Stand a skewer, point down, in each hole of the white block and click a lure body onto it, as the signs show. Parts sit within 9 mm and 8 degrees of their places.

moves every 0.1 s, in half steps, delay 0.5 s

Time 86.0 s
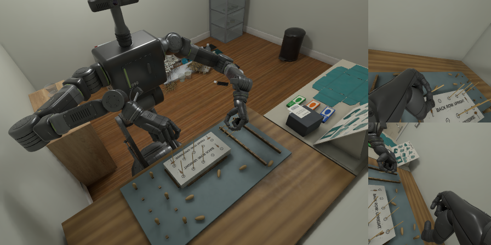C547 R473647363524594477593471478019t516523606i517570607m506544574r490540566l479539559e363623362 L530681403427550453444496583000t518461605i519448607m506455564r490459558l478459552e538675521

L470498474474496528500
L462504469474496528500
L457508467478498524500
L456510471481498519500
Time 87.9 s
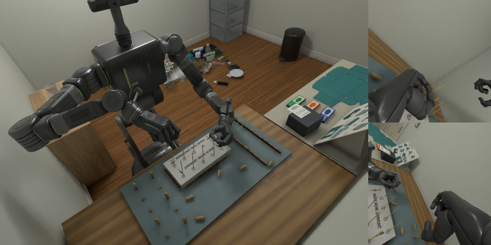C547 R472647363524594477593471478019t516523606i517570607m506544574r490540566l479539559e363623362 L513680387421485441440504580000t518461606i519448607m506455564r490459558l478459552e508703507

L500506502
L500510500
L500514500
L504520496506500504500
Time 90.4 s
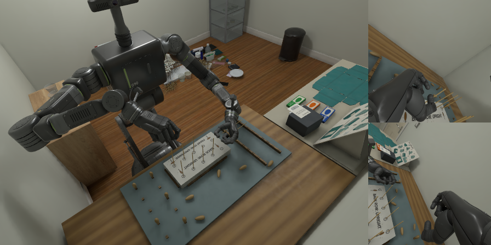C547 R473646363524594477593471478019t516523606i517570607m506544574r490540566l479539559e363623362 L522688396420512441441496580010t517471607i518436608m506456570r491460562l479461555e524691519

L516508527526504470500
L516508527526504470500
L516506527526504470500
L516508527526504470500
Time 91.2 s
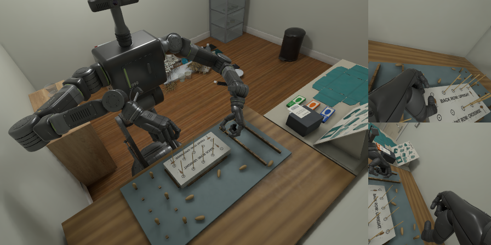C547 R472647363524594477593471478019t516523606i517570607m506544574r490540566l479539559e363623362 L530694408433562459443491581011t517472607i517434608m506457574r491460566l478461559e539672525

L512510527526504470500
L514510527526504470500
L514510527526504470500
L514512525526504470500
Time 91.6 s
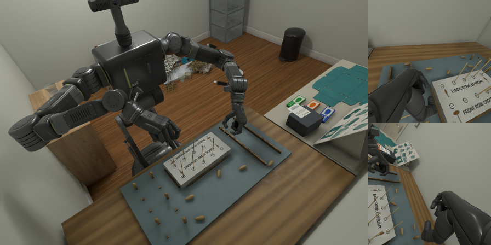C547 R473647363524594477593471478019t516523606i517570607m506544574r490540566l479539559e363623362 L534697414446580474443488581011t517472607i517434608m506457574r491460566l478461559e542667524

L512514523526504472500
L510520521524504472500
L505528514520504476500
L501534508515504483500
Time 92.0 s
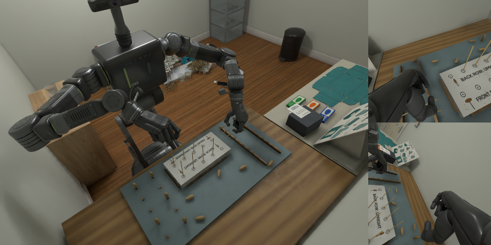C547 R473647363524594477593471478019t516523606i517570607m506544574r490540566l479539559e363623362 L538700420464593491443486581011t517472607i517434608m506457574r491460566l478461559e544665522

L500528504509502489500
L500516502
L498504500502500498500
L498500500
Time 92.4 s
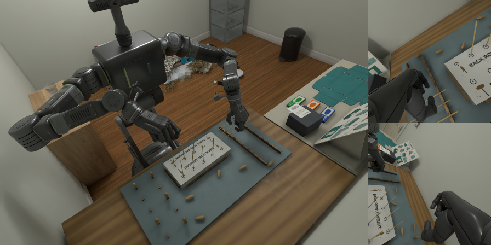C547 R473647363524594477593471478019t516523606i517570607m506544574r490540566l479539559e363623362 L541704425483598508442483579011t517472607i517434608m506457574r491460566l478461559e544664518

hold
hold
L498512502t500495500i500505500
L498526502
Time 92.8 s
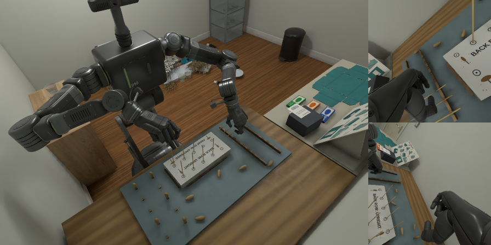C547 R473647363524594477593471478019t516523606i517570607m506544574r490540566l479539559e363623362 L542709426490598514441483579011t517472607i517434608m506457574r491460566l478461559e544666516

L498532502i500505500
L500526502i500504500
L500514502t500499500
Lt500498500
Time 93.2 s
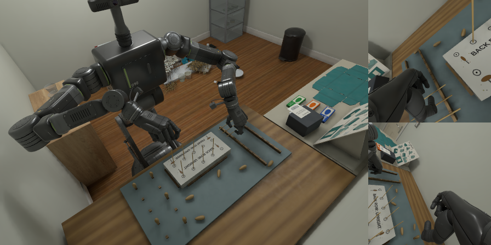C547 R472647363524594477593471478019t516523606i517570607m506544574r490540566l479539559e363623362 L542710426490598514441483579010t517471607i517435608m506457574r491460566l478461559e544666516

Lt500500499i500502499
Lt501498498i501504498m500500497r499500498l501500498
Lt500501500i500501500m500500501r499500500l501500500
Lt500497501i500504501r500500501l500500501
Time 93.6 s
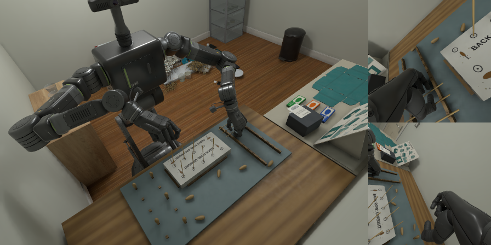C547 R473647363524594477593471478019t516523606i517570607m506544574r490540566l479539559e363623362 L542716426490598514441482579003t517466607i518441608m506457574r491460566l478461559e543668517

Lt500497501i500504501
Lt500496500i501505499
Lt500497500i501504499
L498496500t500496500i500501500
L498494500
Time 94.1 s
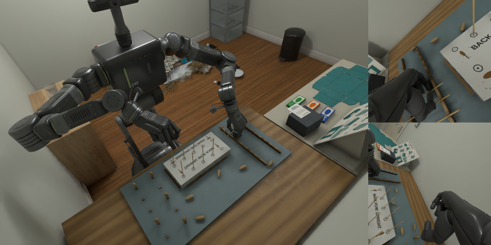C547 R472647363524594477593471478019t516523606i517570607m506544574r490540566l479539559e363623362 L542715426490598514441483579000t518465606i519443608m506457573r490460565l479461559e543668517

L498488502t500500499i500502499
L498482502t500499498i501505497m500500498r500500498l501500498
L498472500496498504500t500498498m500500497r500500497e508484503
L494460498491498513500m500500497l501500497
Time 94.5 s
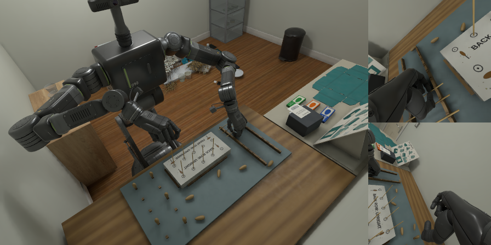C547 R473647363524594477593471478019t516523606i517570607m506544574r490540566l479539559e363623362 L542715426490598514441483579000t518461606i519447608m506457574r490460566l478461560e543668517

L490450497484500521500m500500497r500500497
L481448491478500528500m500500497r500500497l500500497
L477448490476498530500m500500497r500500497
L473450488476498532500m500500497r500500497l500500498
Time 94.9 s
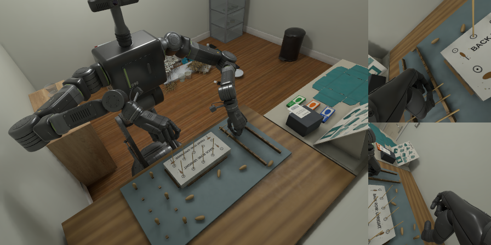C547 R472647363524594477593471478019t516523606i517570607m506544574r490540566l479539559e363623362 L542713426490598514442483579000t517461606i519448608m506457573r490460565l479461559e543667517

L475450488474500532500m500500497l500499498
L475452488474500532500
L475452488476498532500m500499498r499499499
L475454488476498532500
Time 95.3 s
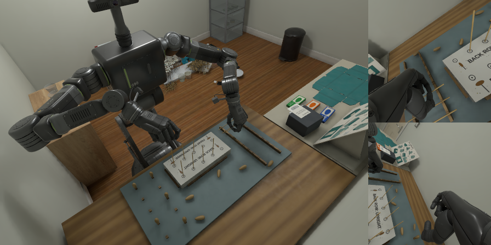C547 R473646363524594477593471478019t516523606i517570607m506544574r490540566l479539559e363623362 L539704424474597502444483581000t517461606i519448608m506457569r490460561l479461556e544664522

L475458486474500532500m500499498r500499499l500499499
L475464486474500532500
L473470488474500532500
L473476488476498532500r500499499
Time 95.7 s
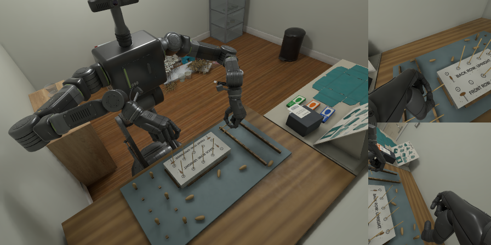C547 R473647363524594477593471478019t516523606i517570607m506544574r490540566l479539559e363623362 L533694421454588486447485583000t517461606i519448608m507457566r491460559l479460553e544663526

L473480488476498532500
L475486486474500532500
L473490486474500532500
L473492486474500532500
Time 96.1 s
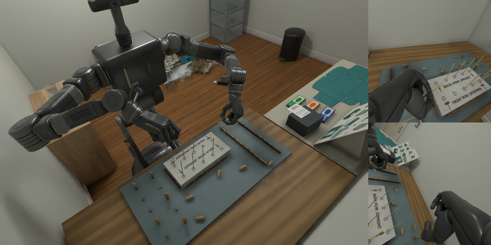C547 R473647363524594477593471478019t516523606i517570607m506544574r490540566l479539559e363623362 L527685417436572472449488585000t517461606i519448608m507455564r490459558l478459553e542664529

L473492486476498532500
L473492486476498532500
L471492484476500532500
L469494484474500532500
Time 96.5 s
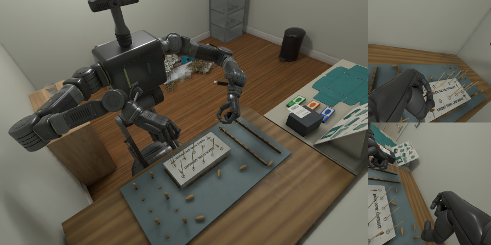C547 R472646364524594477593471478019t516523606i517570607m506544574r490540566l479539559e363623362 L522681414422550461451492587000t517461606i519448608m507455564r490458557l478459552e538671531

L464498481476500532500
L458504473476498530500
L455508467480498526500
L456510469484500521500
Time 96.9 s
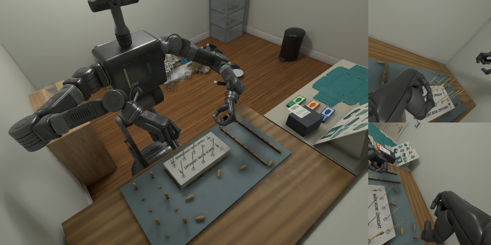C547 R472646364524594477593471478019t516523606i517570607m506544574r490540566l479539559e363623362 L516679411415524454452495587000t517461606i519448608m507455564r490458557l478459552e531682530

L466508476489500515500
L479506486493500509500
L490504495496500504500
L496504500
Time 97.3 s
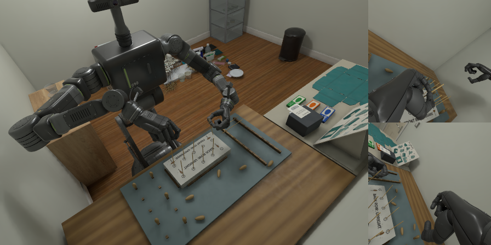C547 R472646364524594477593471478019t516523606i517570607m506544574r490540566l479539559e363623362 L509678406412498452452500588000t517461606i519448608m507455564r490458557l478459552e518695524

L500504502
hold
hold
hold
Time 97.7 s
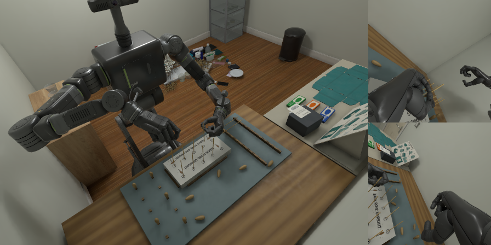C547 R472646363524594477593471478019t516523606i517570607m506544574r490540566l479539559e363623362 L503679402413486452452502588000t517461606i519448608m507455564r490458557l478459552e511701520

L496502494
L491508491
L493508490
L498506496
